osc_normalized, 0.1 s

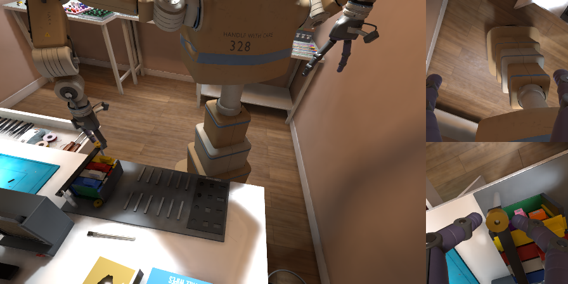R 89 -585 120, 0 1 -100, 82 57 0, 34, tips 0 -25 146, 0 25 146. L 281 144 438, 0 0 -100, 0 -100 0, 126, tips 0 75 146, 0 -74 147. Base. Camera 682 -431 689, -61 33 -72, 38 92 11

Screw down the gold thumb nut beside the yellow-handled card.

[-0.003, 0.004, -0.004, 0.003, -0.002, 0.338, 0.46, 0.000, 0.000, 0.000, 0.000, 0.000, 0.000, 0.000, 0.000, 0.000, 0.000, 0.000, 0.000, -1.00, 0.000, 0.000, 0.000, 0.000, 0.000, 0.000, 0.000, 0.000, 0.000]
